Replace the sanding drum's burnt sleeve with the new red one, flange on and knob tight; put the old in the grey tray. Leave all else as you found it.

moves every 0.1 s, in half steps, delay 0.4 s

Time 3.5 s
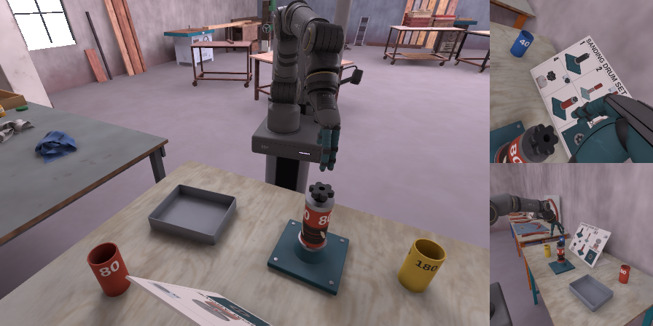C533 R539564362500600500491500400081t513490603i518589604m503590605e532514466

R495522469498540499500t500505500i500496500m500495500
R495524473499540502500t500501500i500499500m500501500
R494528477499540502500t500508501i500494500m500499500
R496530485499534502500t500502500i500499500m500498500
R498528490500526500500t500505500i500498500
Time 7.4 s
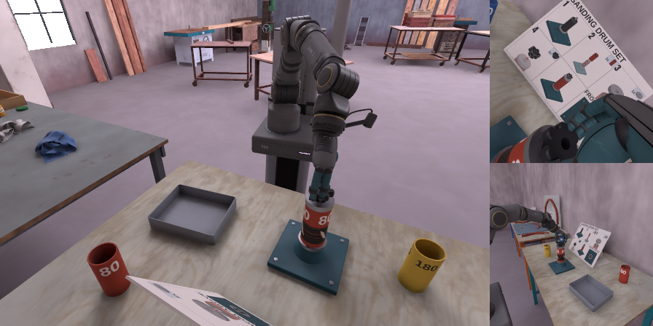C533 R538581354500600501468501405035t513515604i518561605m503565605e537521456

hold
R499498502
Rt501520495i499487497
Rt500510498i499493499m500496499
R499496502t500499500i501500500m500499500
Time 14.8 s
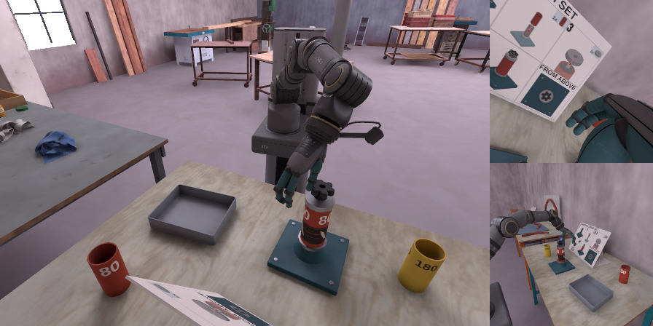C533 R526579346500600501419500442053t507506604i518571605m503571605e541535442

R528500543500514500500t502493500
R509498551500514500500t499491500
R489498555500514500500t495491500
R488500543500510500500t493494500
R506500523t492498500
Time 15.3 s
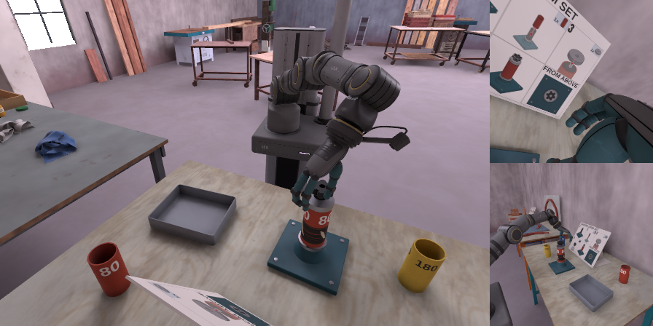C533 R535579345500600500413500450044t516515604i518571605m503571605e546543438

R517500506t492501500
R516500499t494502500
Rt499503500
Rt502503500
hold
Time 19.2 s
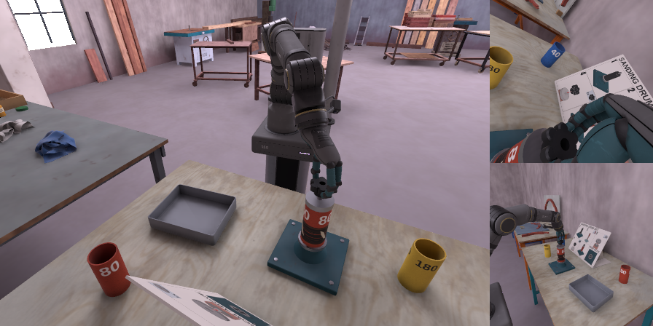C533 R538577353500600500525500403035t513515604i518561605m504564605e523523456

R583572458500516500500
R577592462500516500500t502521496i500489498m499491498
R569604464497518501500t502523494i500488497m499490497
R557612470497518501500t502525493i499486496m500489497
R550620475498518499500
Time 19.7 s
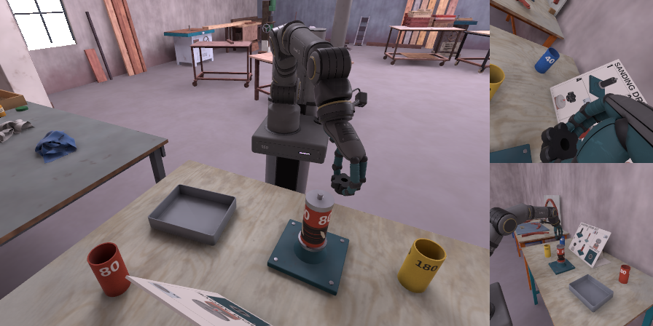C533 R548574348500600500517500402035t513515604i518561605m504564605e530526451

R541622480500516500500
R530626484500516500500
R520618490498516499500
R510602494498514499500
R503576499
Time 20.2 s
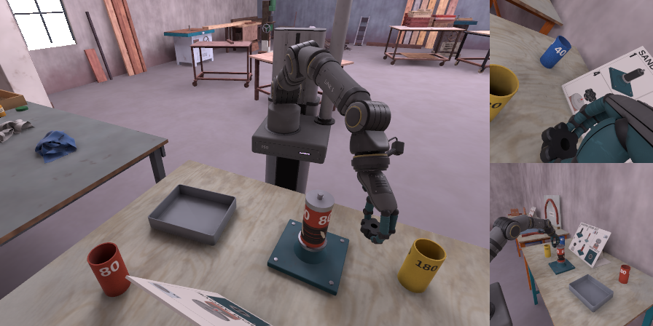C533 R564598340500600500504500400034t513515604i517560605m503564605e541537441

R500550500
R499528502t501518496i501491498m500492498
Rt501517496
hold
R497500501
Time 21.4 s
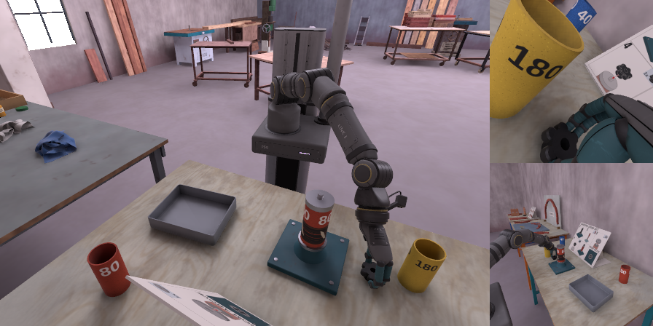C533 R569626338500600500493500400035t513515604i518561605m503564605e549552435

R498494499t500498500i500503500m500503500
R498480499t500492500i500509500m500508500
R497458501t500485500i500514500m500512500
R494430504t500489500i500512500
R488406507t500494500
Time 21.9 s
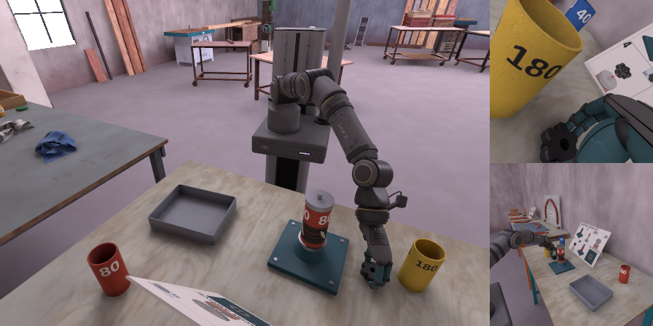C533 R569626338500600500492500400041t513512604i518564605m503567605e550551435

R476392513t500499500
R467388517e468436529
R456390523t500501500e462436533
R447392527
R440398533
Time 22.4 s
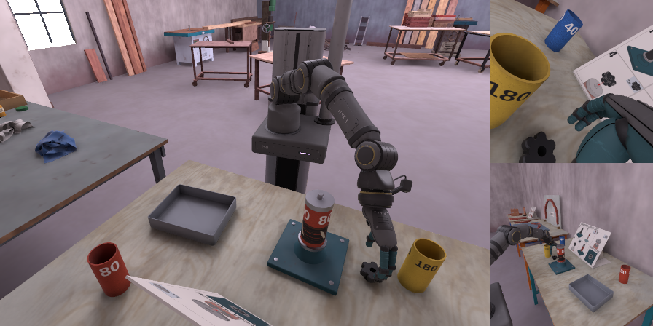C533 R568613338500600500492500400067t513499604i518578605m503579605e548546437

R433406536
R425416539
R420430541
R423456538
R434486535
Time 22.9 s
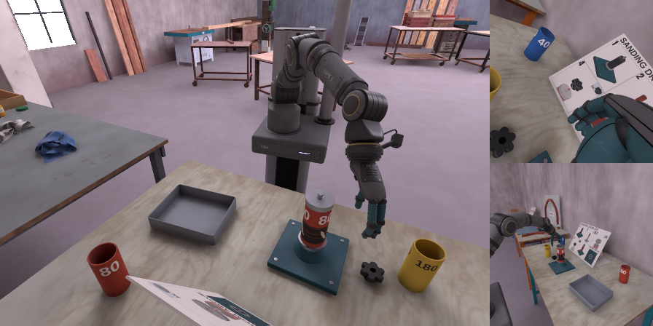C533 R557589344500600500492500400067t513500604i518578605m503579605e541531445

R455522525
R472546515
R486552506
R495544502
R497526501
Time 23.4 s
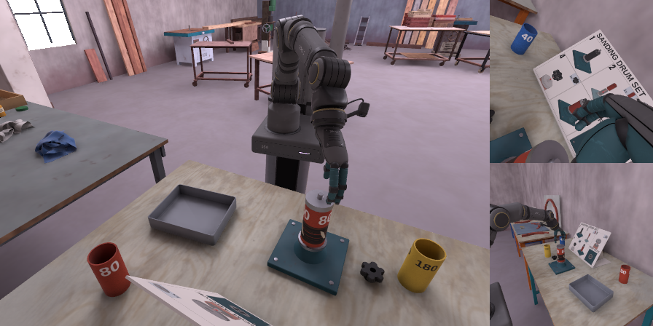C533 R542578352500600500492500400067t513500604i518578605m503579605e533521456

hold
hold
hold
hold
Rt500505500i499495500m500495500
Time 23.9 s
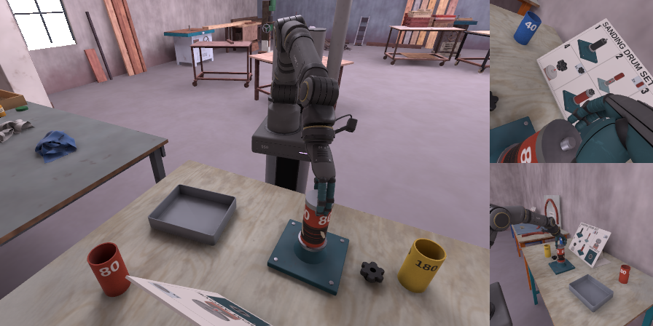C533 R538587354500600500492500400067t513500604i518578605m503579605e532521456

hold
Rt500505500i500495500m500495500
Rt500505500i500495500m500495500
Rt500505500i500499500m500495500
Rt500499500m500495500
Rt500501500i500499500m500500499
Rt500511500i500492500m500497499
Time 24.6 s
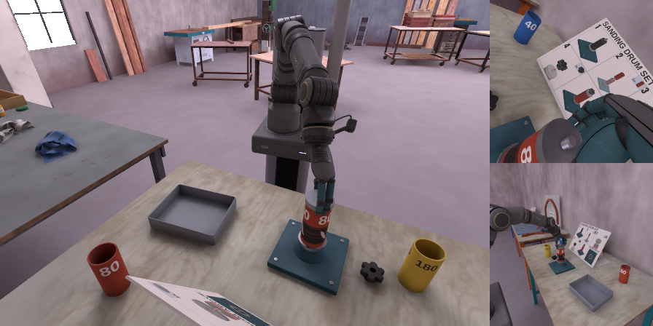C533 R538587354500600500492500400058t513504604i518574605m503575605e532521456

Rt501521498i500486499m500495499
Rt501527496i500483498m500492499
R498492499
R498482499t502526496i499482498m501491499
R500470500m501490499
R499466502
R497456501
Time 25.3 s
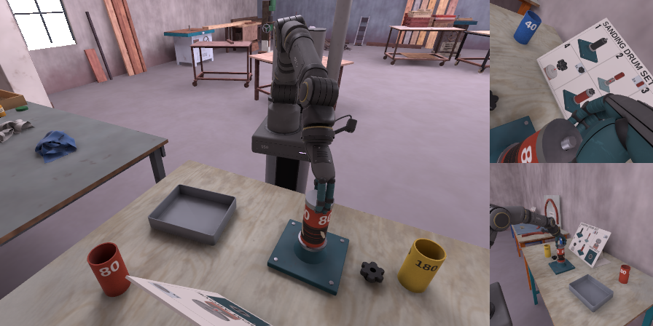C533 R538587354500600500492500400052t513507605i518572605m503571605e532521456

R495448502
R481446502
R460456505
R434484508
R412518513
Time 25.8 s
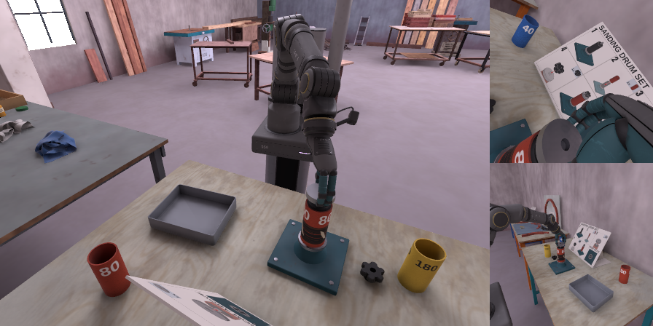C533 R538583354500600500492500400051t513507605i518571605m503570605e532520457

R404554514
R404576514
R412592511
R421600511
R433608510
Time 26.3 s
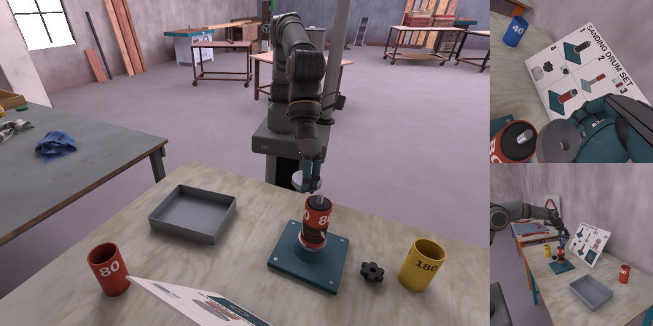C533 R530575355500600500492500400051t513507605i518571605m503570605e528519459

R442612510
R454618509
R463618507
R476610504
R486594502
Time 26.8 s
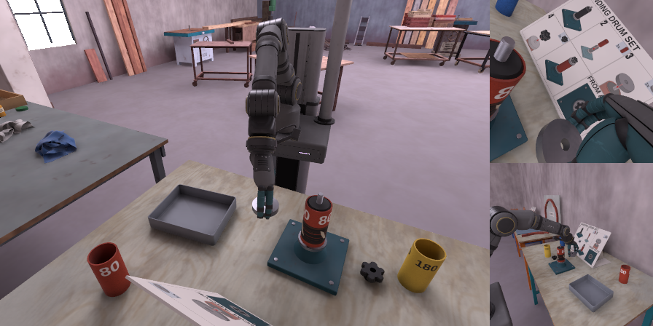C533 R510594357500600500492500400051t513507605i518571605m503570605e519523457

R493570501
R497546501
R499524502
hold
hold
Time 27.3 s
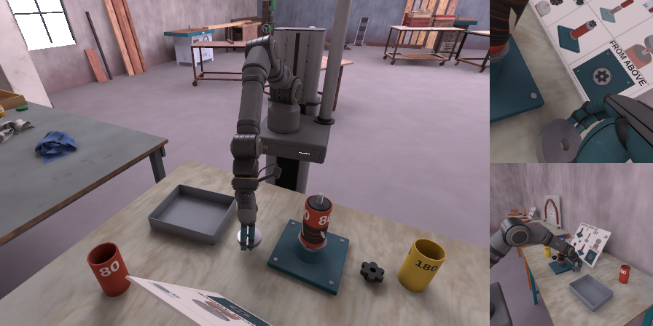C533 R501623358500600500492500400051t513507605i518571605m503570605e511534450

hold
Rt501520498i499487499m500494499
Rt500507500i499496500m500498500
Rt500499500i500501500m500501500
R500498500t500499500i500501500m500501500
Rt500499500i500502500m500502500
R500494500t500498500i500502500m500502500
R500478500t500496500i500505500m500506500
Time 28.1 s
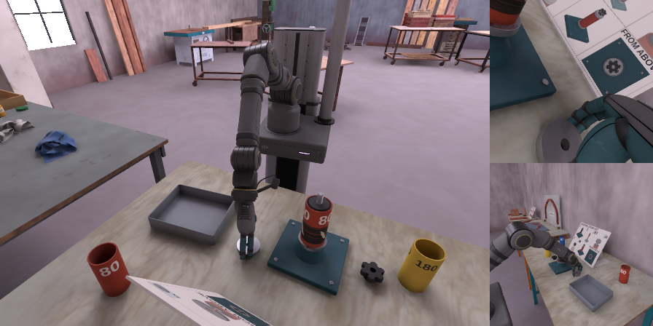C533 R501629359500600500492500400052t513506605i518572605m503571605e510537448

R502456501i500503500m500505500
R512426499t500498500
R523400498
R542388496
R554388493i499500500
R567392490
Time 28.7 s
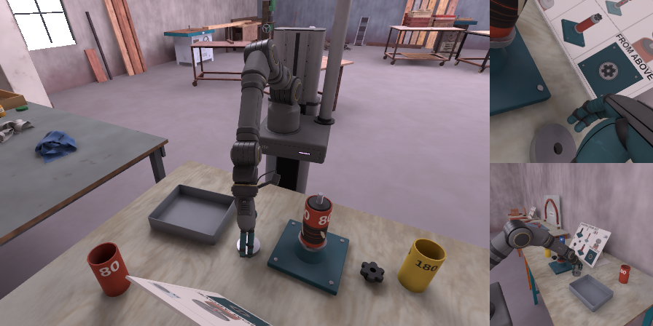C533 R501626358500600500492500400063t513501605i518577605m503577605e511535449

R574396489
R583402489
R588408489
R590420488
R588436489
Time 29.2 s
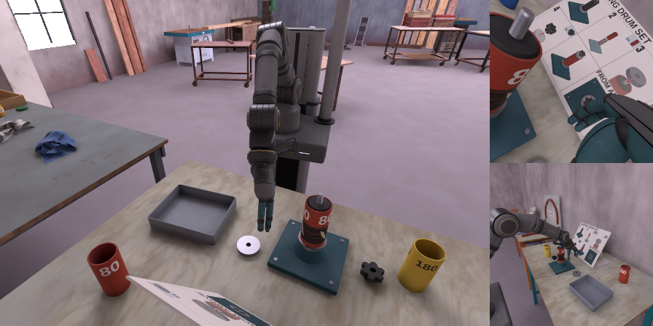C533 R511602357500600500492500400064t513501605i518577605m503578605e519524455

R576468490
R557500492
R531538495
R512562499
R500564500
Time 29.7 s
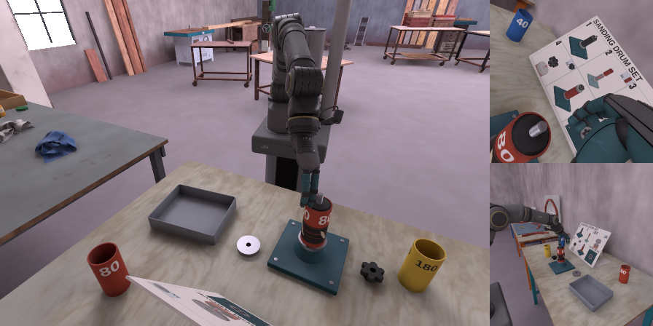C533 R533581354500600500492500400064t513501605i517577605m503578605e530519458

R497548501
R499528502
hold
hold
hold
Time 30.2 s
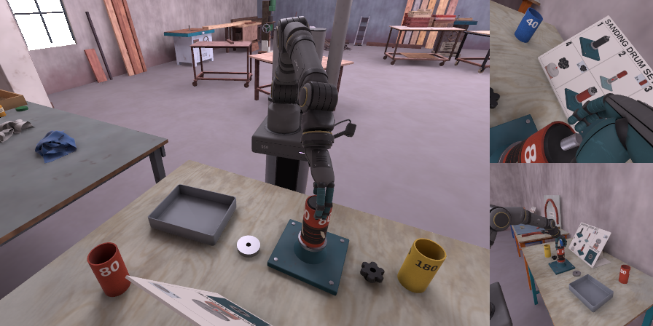C533 R538590354500600500492500400064t513501605i517577605m503578605e533521455

R498498499t500502500i500497500m500497500
Rt500504500i500495500m500495500
Rt500504500i500495500
Rt500504500i500495500m500495500
Rt500504500i500495500m500495500
Rt500504500i500495500m500495500
Rt500499500i501500500m500495500
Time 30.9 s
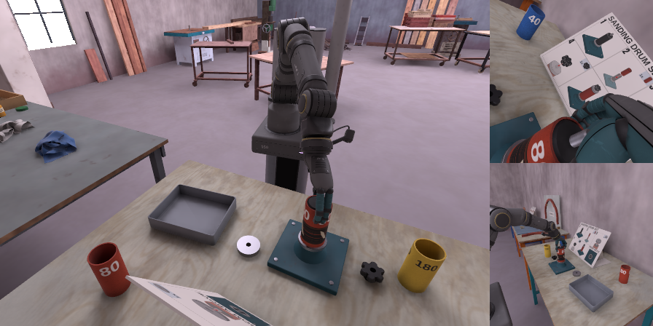C533 R538593354500600500492500400058t513503605i517574605m503574605e533522454

Rt500504500i500498500m500499500
Rt500514499i500491499m500497499
Rt501524497i499485498m500494498
R497496501t501526496i499484498m500492498
R497476501t502526496i499482497m501490498
R497454501
R500430500
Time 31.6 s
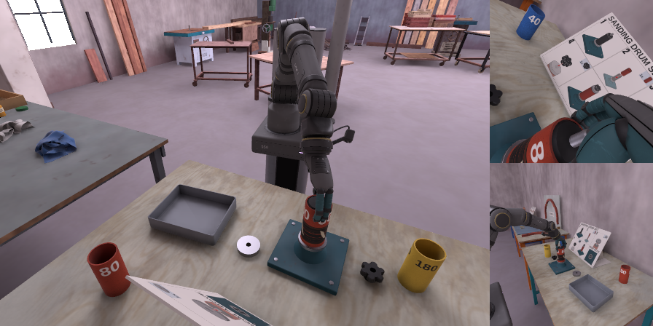C533 R538593354500600500492500400051t513506605i518570605m503569606e533522454

R500418500
R500410500
R497408501
R497406501
R497404501
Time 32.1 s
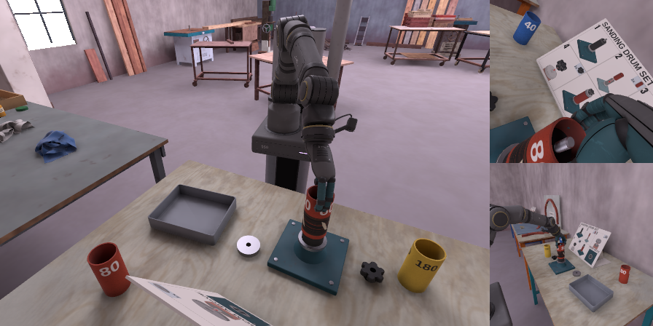C533 R538585354500600500492500400049t513507605i517569605m503568605e533520456

R492408503
R480418508
R453442519
R423470531
R398498540
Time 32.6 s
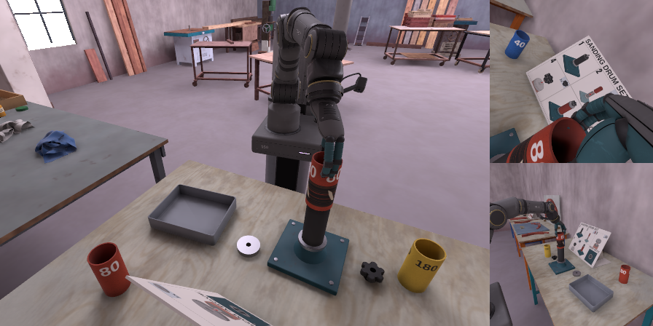C533 R538563354500600500492500400049t513507605i517569605m503568605e533519458

R387520545e462482542
R386536547
R386544547
R389550546
R391556545
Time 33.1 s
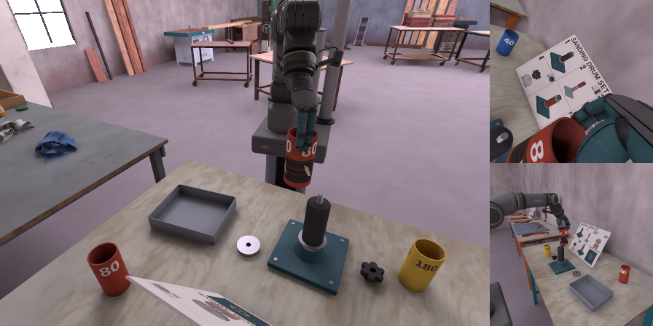C533 R526554359500600500492500400049t513507605i517569605m503568605e530516463

R394562544
R395564542
R398568541
R400572540
R405580540
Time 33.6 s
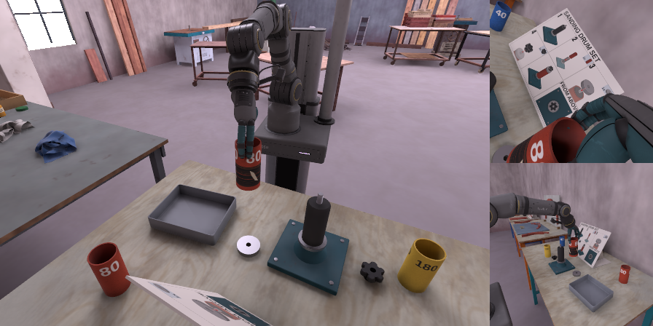C533 R501565369500600500492500400049t513507605i517569605m503568605e522514470

R408584538
R420594532
R436598527
R461594517
R480580508
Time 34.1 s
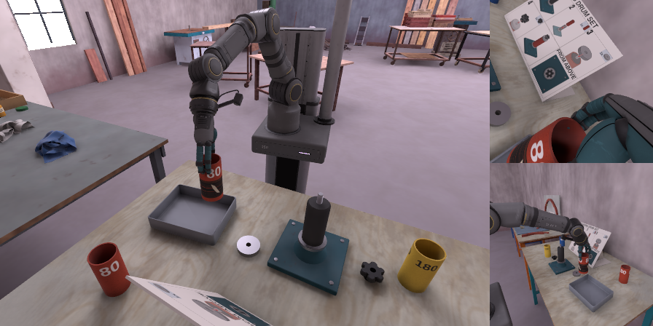C533 R476583379500600500492500400049t513507605i517569605m503568605e513516472

R495558502
R499538502
R500518500
R500506500
hold
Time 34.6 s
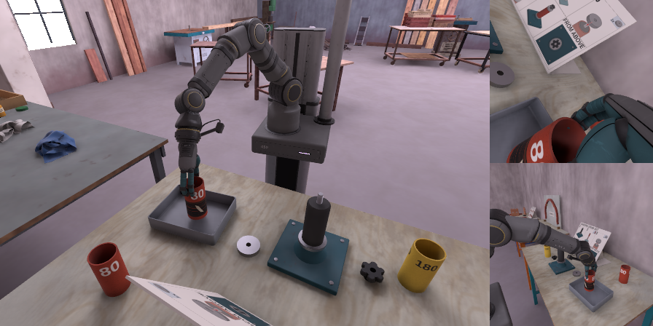C533 R465603384500600500492500400049t513507605i517569605m503568605e502523470

hold
hold
hold
R503500499
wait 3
Rt501520498i500487499m500493499
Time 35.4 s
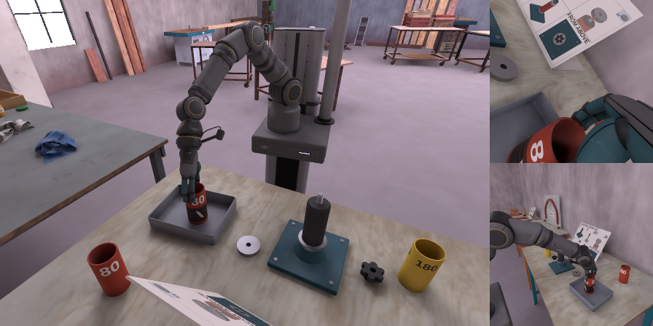C533 R465607384500600500492500400049t513507605i517569605m503568605e501525470

R500498500t500507500i500496500m500498500
Rt500499500i500501500m500501500
Rt500499500i500501500m500501500
Rt500499500i500502500m500502500
R498496499t500498500i500502500m500502500
R498484499t500495500i500506500m500507500
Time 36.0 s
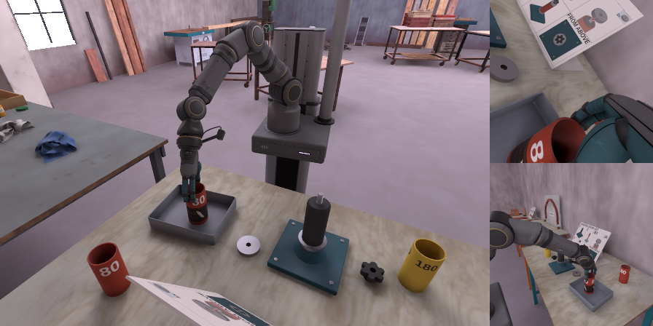C533 R465607384500600500492500400051t513506605i518569605m503569605e501525470

R500472500t500493500i500509500m500509500
R499458497496506498500t500495500i500507500
R498452495495514496500t500498500m500504500
R495456482494524490500
R493466470491532487500t500501500
R493476459489536486500
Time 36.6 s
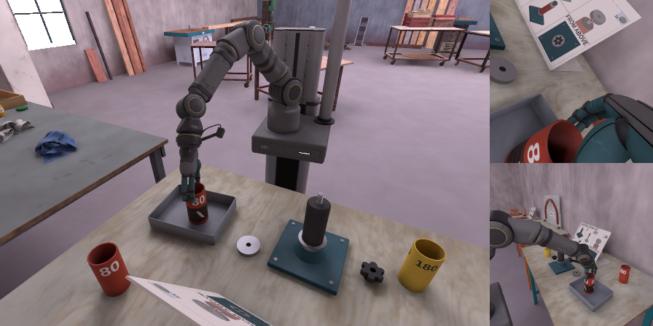C533 R465604384500600500492500400064t513500605i518577605m503576605e502524470

R491484454487538485500
R491488454489538486500
R491492454489540486500
R491494454488540488500
R491496454486540487500
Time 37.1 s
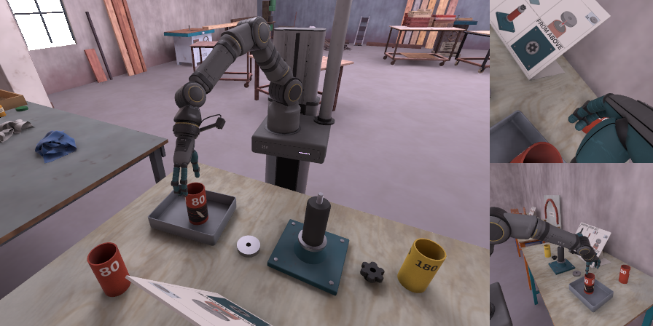C533 R464596379507600494473496404069t513498605i518580605m503580605e505522469

R491496454486538487500
R491498454487538485500
R494498453489538486500
R492500452489538486500
R494500453488540488500
